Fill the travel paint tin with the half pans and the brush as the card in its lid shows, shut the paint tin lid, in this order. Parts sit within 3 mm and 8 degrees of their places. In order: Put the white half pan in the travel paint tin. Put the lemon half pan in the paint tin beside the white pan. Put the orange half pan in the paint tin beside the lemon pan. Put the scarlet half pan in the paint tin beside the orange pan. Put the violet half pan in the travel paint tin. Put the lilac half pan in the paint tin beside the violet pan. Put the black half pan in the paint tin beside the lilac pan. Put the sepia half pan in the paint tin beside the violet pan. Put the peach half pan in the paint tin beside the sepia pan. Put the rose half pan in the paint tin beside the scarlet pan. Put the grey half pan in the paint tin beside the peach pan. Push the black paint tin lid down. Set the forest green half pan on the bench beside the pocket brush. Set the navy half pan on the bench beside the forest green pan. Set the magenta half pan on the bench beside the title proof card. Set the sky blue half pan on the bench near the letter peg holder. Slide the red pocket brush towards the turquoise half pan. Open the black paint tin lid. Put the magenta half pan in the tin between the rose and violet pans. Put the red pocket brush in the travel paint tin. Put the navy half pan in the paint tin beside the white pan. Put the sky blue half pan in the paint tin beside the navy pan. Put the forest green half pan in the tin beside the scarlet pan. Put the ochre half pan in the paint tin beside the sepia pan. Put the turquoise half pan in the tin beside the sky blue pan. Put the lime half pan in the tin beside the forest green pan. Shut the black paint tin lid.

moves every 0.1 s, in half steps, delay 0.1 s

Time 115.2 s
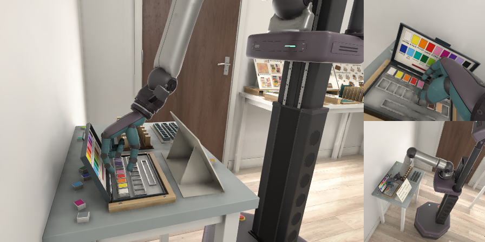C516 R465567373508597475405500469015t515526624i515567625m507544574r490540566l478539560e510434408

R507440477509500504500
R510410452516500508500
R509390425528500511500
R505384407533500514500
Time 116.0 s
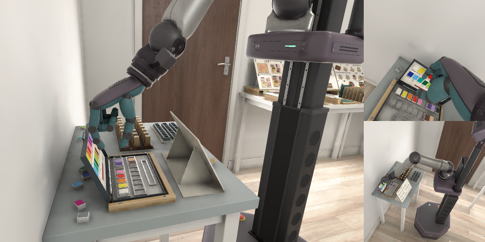C516 R464543354499600501405499468015t515526624i515568625m507544574r490540566l478539560e544423380

R474522374544500514500
R475566390542502514500e530684450
R478604421540504513500
R484626455539504512500
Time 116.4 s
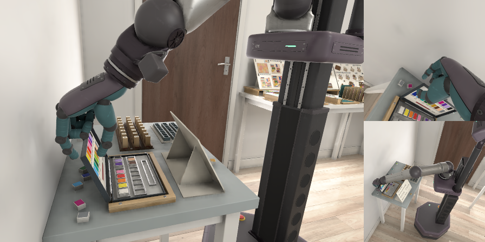C516 R460546335492597524405500469015t515526624i515568625m507544574r490540566l478539560e552448369

R490626497532506511500
R497612530527508508500
R501576536
hold
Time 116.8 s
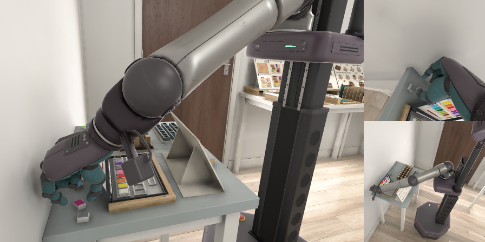C516 R457565335489590542404501473015t515526624i515568625m507544574r490540566l478539560e548473373

hold
R502502505
hold
hold
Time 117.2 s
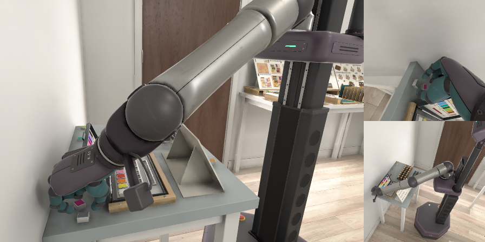C516 R458568337488589544404500473015t515526624i515568625m507544574r490540566l478539560e547474373

R498506504500506500500
R496516503500510500500
R497522505
R500522504500506500500
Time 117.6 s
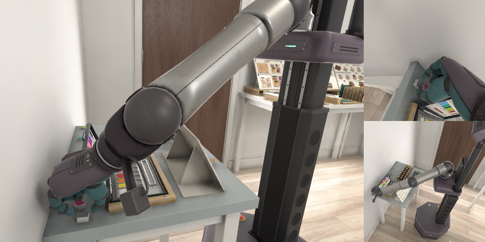C516 R457570337490589544403500477015t515526624i515568625m507544574r490540566l478539560e546476375

hold
R503506504
hold
R500500504t500505500i499496500
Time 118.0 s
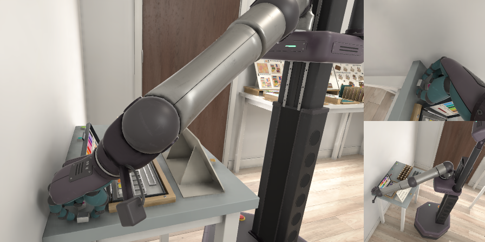C516 R457572337490589545402500478015t515526624i515568625m507544574r490540566l478539560e544481377

hold
Rt500505500i500495500
Rt501505500i501494500
hold
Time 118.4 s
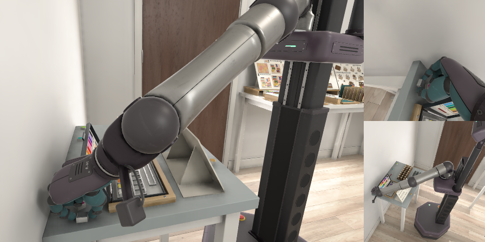C516 R457572337490589545402500478008t515531624i515565626m507544574r490540566l478539560e543481377

Rt500504500i501494500
Rt500502499i500496499
R503502504m500500499r500500499l501500499
Rm500500498r500500498l501500498
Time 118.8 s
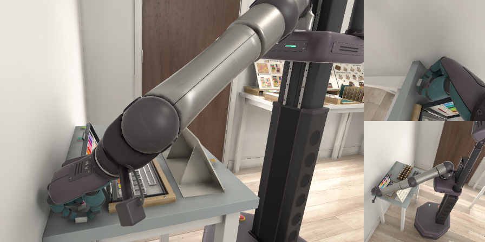C516 R457572337490589545402500478007t515532624i515563626m507544574r490540566l478539559e543481377

hold
Rm500500498
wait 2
R503490504
R502474501
R505442485500498500500
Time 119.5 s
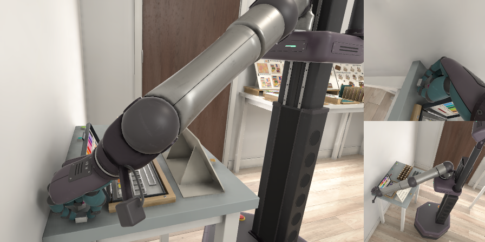C516 R457572337490589545402500478007t515532624i515563626m507544572r490540564l479539558e544480377

R506408469499496502500
R507380472499494502500
R503364490
R497362521502496501500
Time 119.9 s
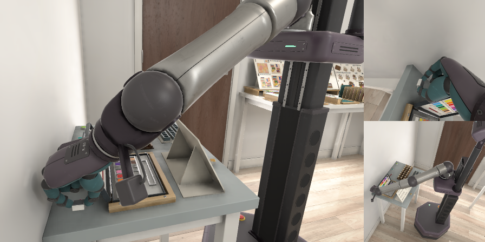C516 R458558333489589544403500476007t515532624i515563626m507544572r490540564l479539558e549466371

R488372548502496501500
R481394582
R475418608500496500500
R474446629
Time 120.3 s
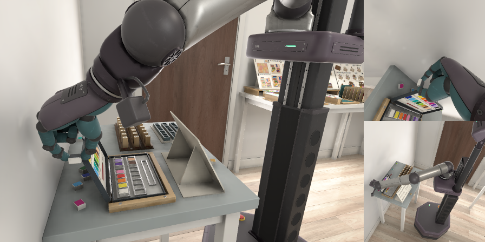C516 R455539340487589544403499474007t515532624i515563626m507544572r490540564l479539558e554447369

R475468641
R476486648500498500500
R477498651500496500500
R476508653
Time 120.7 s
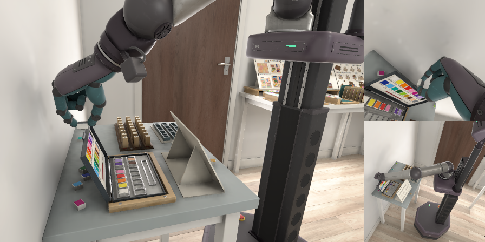C516 R451534362487589544404499473007t515532624i515563626m507544572r490540564l479539558e553435371

R477518651
R476530648500498500500
R477542642500498500500
R477560635500496500500
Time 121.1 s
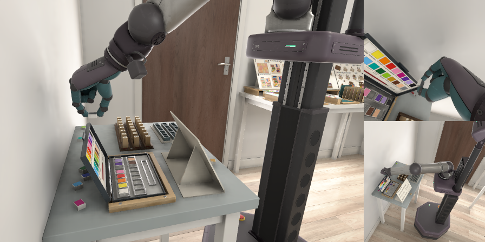C516 R447537385486589544404499471007t515532624i515563626m507544572r490540564l479539558e546433375

R478578625
R480596608500496500500
R480610588
R484616566500496500500
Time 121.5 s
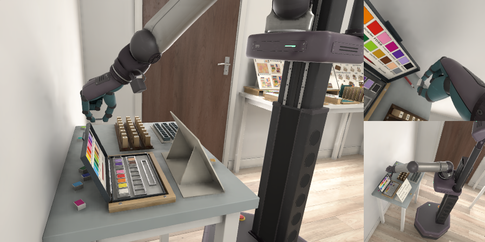C516 R444550404486589544405500469007t515532624i515563626m507544572r490540564l479539558e536442378

R487614545
R494594526
R497572512500498500500
R499546506
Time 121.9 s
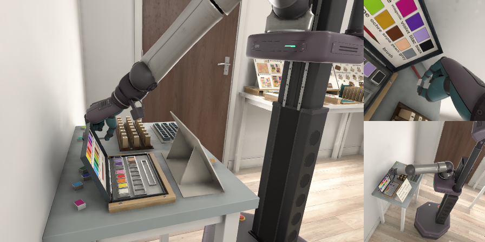C516 R441567410485589544405500468007t515532624i515563626m507544572r490540564l479539558e532457380

R500530504t500501500i500498499
Ri500499500
Rt500499500i500501500
Rt500497500i500504500
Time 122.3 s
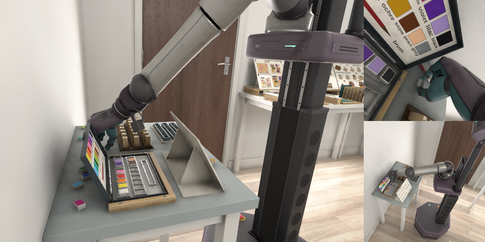C516 R441572411485589544405500467007t515531624i515563626m507544572r490540564l479539558e532461380

Rt500495500i500505500
hold
Rm500500501r500500501l500500501
Rm500500502r500500502
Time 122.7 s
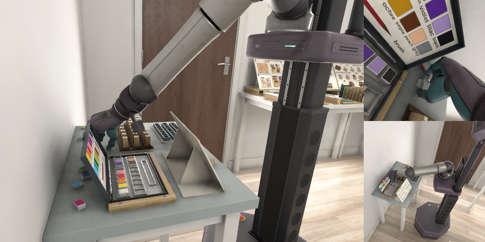C516 R441572411485589544405500467014t515527624i515567626m507544572r490540564l479539558e532461380

Rl500500502
hold
Rm500500501
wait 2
R502488501
R501480503496500498500
R500474504485500495500
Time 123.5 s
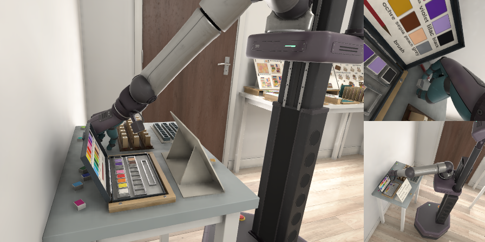C516 R441571411485589544405500467015t515526624i515568626m507544574r490540566l479539560e532460380

R497476510468500489500
R498482513452500484500
R496488513445500480500
R495490511442500481500
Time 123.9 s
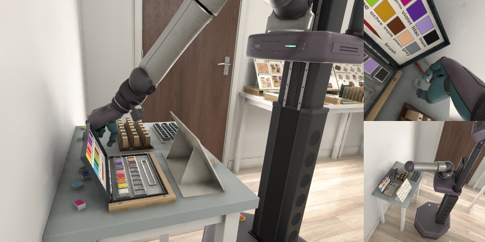C516 R442569412491595529405501468015t515526624i515568626m507544574r490540566l479539560e517445395

R494490508446500483500
R493490505460500487500
hold
hold
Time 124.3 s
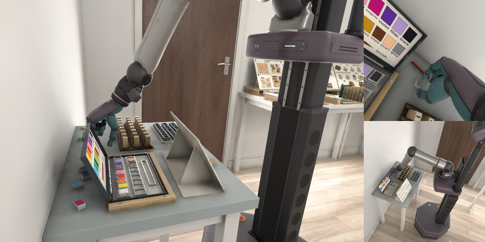C516 R441568412499600503405500468015t515526624i515568626m507544574r490540566l479539560e503436421

hold
hold
hold
hold
